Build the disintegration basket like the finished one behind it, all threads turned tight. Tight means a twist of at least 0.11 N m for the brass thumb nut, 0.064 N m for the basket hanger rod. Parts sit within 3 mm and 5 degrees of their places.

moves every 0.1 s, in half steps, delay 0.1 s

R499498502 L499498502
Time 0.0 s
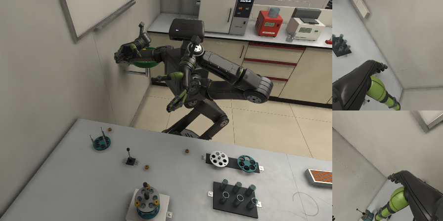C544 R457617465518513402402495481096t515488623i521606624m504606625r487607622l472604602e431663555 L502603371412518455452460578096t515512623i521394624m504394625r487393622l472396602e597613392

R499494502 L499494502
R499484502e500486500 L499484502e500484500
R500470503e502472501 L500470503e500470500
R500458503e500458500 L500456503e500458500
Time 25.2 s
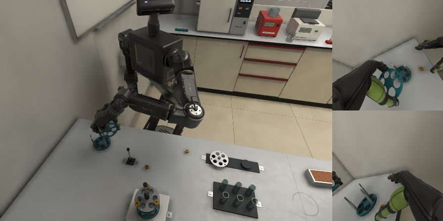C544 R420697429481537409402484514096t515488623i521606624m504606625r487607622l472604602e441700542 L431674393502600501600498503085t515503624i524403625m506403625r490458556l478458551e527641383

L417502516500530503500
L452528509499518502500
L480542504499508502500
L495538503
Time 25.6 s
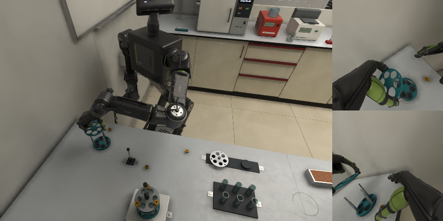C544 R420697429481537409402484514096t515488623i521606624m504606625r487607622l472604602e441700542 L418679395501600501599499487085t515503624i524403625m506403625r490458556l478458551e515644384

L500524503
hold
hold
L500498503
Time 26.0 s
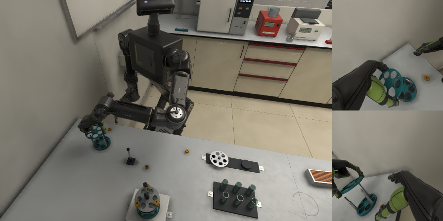C544 R420697429481537409402484514096t515488623i521606624m504606625r487607622l472604602e441700542 L418682395500600501599500487085t515503624i524403625m506403625r490458556l478458551e515645385

hold
hold
L503498503
L505498504
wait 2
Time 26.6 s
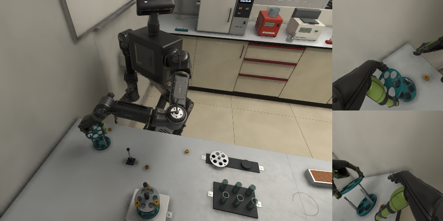C544 R420697429481537409402484514096t515488623i521606624m504606625r487607622l472604602e441700542 L418682395500600501599500487085t515503624i524403625m506403625r490458556l478458551e516646385

hold
L502498504
L505502507
L506506508497498500500
L506506508
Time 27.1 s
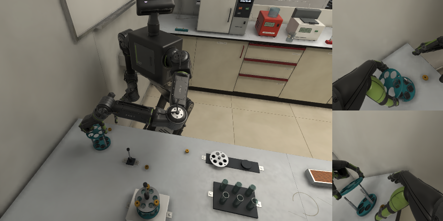C544 R420697429481537409402484514096t515488623i521606624m504606625r487607622l472604602e441700542 L419683396500600500599500488085t515503624i524403625m506403625r490458556l478458551e517646385

L505504510e507496498
L505506510499498502500
L503506508
L505508507
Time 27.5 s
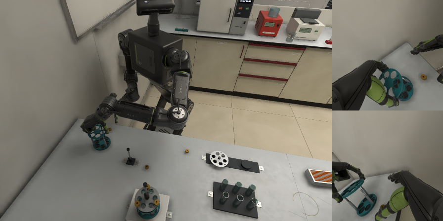C544 R420697429481537409402484514096t515488623i521606624m504606625r487607622l472604602e441700542 L420685397500600499599500489085t515503624i524403625m506403625r490458556l478458551e518646385

L502508504t501481501i500512501r500499499
L500508503
L500508503498500499500
L500508503
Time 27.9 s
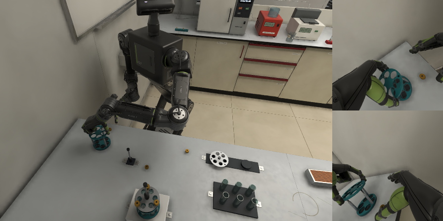C544 R420697429481537409402484514096t515488623i521606624m504606625r487607622l472604602e441700542 L420687397500600499599500489085t515504624i524404625m506403625r490457556l478458551e518647385

L500510503
L500508503
L500508503
L500508503
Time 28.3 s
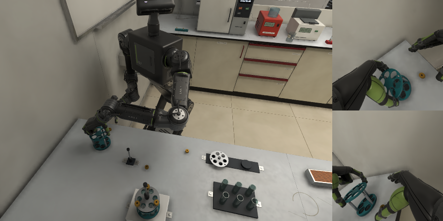C544 R420697429481537409402484514096t515488623i521606624m504606625r487607622l472604602e441700542 L420690397500600499599500489085t515504624i524404625m506403625r490457556l478458551e518648385

L500508503
L500506503
L500508503
L500508503
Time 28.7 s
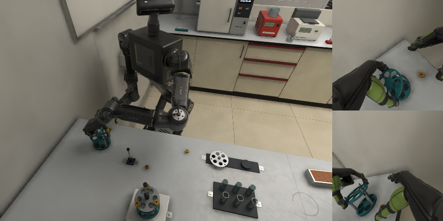C544 R420697429481537409402484514096t515488623i521606624m504606625r487607622l472604602e441700542 L420692397500600499599500489085t515504624i524404625m506403625r490457556l478458551e519649386

L500508503
L500506503
hold
hold
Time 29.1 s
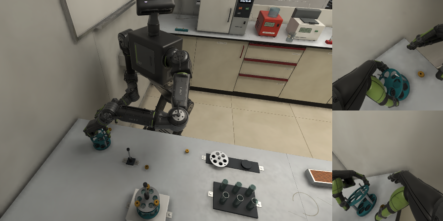C544 R420697429481537409402484514096t515488623i521606624m504606625r487607622l472604602e441700542 L420693398500600499599500489086t515504624i524404625m506403625r490457556l478458551e519650386

Lt501485501i499509501m500507500
Lt500495500i500503500m500502500
Lt500501500i500499500m500499500
Lt500503500i500497500m500497500
Lt500505500i500495500m500495500
Lt501506499i499496500m500493500r500502504l501502504
Lt500503500i499497500m500496500r500501504l500501503
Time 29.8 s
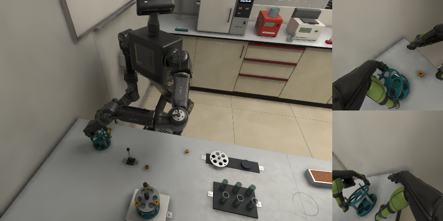C544 R420697429481537409402484514096t515488623i521606624m504606625r487607622l472604602e441700542 L421694398500600499599500489096t515510623i524398625m506397625r490458556l478459551e519650386

Li500498500r500502507l501502506
hold
Li500499500r500500504l500500503
L500494503r500500502l500500502
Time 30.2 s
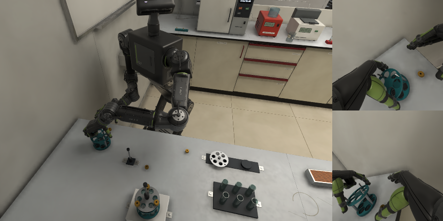C544 R420697429481537409402484514096t515488623i521606624m504606625r487607622l472604602e441700542 L421694398500600499599500489096t515511623i524396625m506396625r490459563l478461557e519650386

L500484503r500500502l500500502
L500472500
L499464502r500500502
L500460503
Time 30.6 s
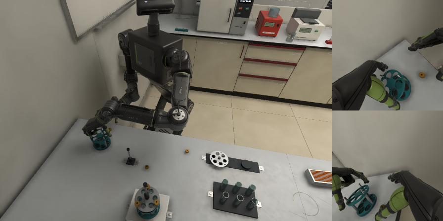C544 R420697429481537409402484514096t515488623i521606624m504606625r487607622l472604602e441700542 L420689397500600498599500489096t515511623i524396625m506396625r490459565l478461559e518648385

L500456503
L500458503
L500472503
hold
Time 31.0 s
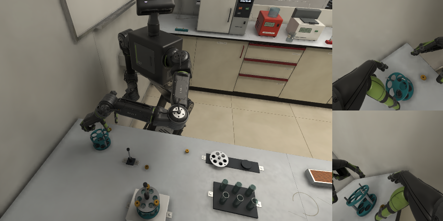C544 R420697429481537409402484514096t515488623i521606624m504606625r487607622l472604602e441700542 L420681397500600498599500489096t515511623i524396625m506396625r490459566l478461559e518645384

hold
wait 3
Li499500500m500507500
Li496499500m499532494
Lt500501500i493499499m499554472
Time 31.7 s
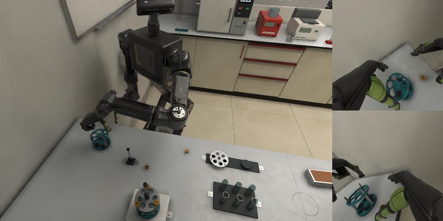C544 R420697429481537409402484514096t515488623i521606624m504606625r487607622l472604602e441700542 L420681397500600498599500489095t515511623i522396625m506407625r490459566l478461559e518645384

Li493499499m500550455
Lm501528461
Lt501501500m501508476
hold
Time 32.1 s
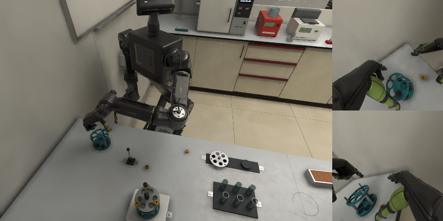C544 R420697429481537409402484514096t515488623i521606624m504606625r487607622l472604602e441700542 L420681397500600498599500489070t515512623i516397625m506456579r490459566l478461559e518645384

Lm500500495
L500494503t500495502i500506501
L500476503t500487502i500512501
L504456501500498500500t500488501
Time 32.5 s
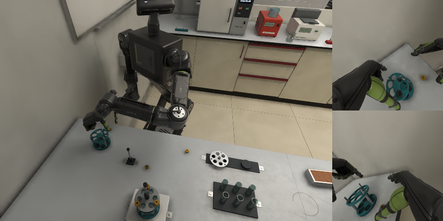C544 R420697429481537409402484514096t515488623i521606624m504606625r487607622l472604602e441700542 L421679397500600499599500489063t515508624i516404627m506456574r490459566l478461559e517644384

L525452493500496500500t500489500
L550458482500492500500i500507499
L579476468500486500500i499510500
L599494459500484500500t499497498i499510500e605484501
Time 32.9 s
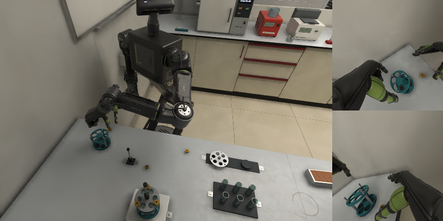C544 R420697429481537409402484514096t515488623i521606624m504606625r487607622l472604602e441700542 L431671393500600498600500495046t516496625i515415626m506456574r490459566l478461559e527640383

L612504457500482500500t500491500i500511500e621480510
L613504455500480500500t500489500i500511500
L613504455500480500500t500489500i500505500
L613504455501482498500t500490500i500505500
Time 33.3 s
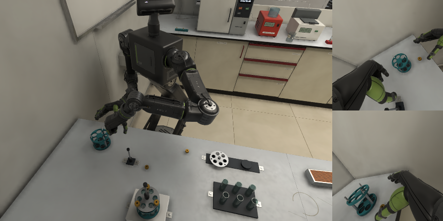C544 R420697429481537409402484514096t515488623i521606624m504606625r487607622l472604602e441701542 L456672383500600498599500510029t515486625i515427626m506456574r490459566l478461559e554635387

L613504455501482498500t500495500
L613504455500482500500t500499500i500508499m500500499r500500499l501500500
L612504454500482500500t500497500i500501500m500500501r500501500
L612502454500480500500t500495499i500504499m500501500
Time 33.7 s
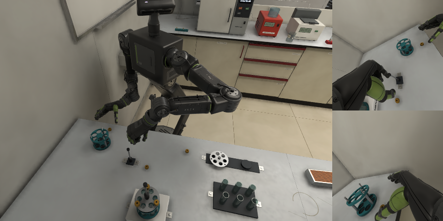C544 R420697429481537409402484514096t515488623i521606624m504606625r487607622l472604602e441701542 L481674372500600499597500524022t515481625i515432625m506456574r490460566l479461559e576625399

L614504454501480498500t500496500i500497500m500500501
L614504454501482498500
L612504454500482500500
L613504452498480499500e533468550
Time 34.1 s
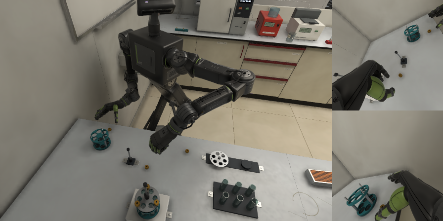C544 R420697429481537409402484514096t515488623i521606624m504606625r487607622l472604602e441701543 L506675362500600500593500538019t515477625i515429625m506456575r490460566l479461559e588613412

L614504454498480499500
L613504455500482500500
L612504454501482498500
L613504452501480498500
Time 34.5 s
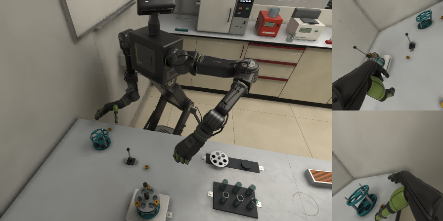C544 R420697429481537409402484514096t515488623i521606624m504606625r487607622l472604602e441700543 L531676351500600500586500551019t515477625i515429625m506456575r490460566l479461559e594609421

L612504454500480500500
L612504454498482499500
L603502457500482497500
L594504462501484498500
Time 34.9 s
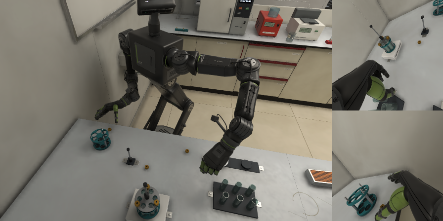C544 R420697429481537409402483514096t515488623i521606624m504606625r487607622l472604602e441700543 L556677341500600500578500563019t515477625i515429625m506456575r490460566l479461559e595610423

L576506468500486500500
L558512476498490499500
L530518487500494497500
L508522497
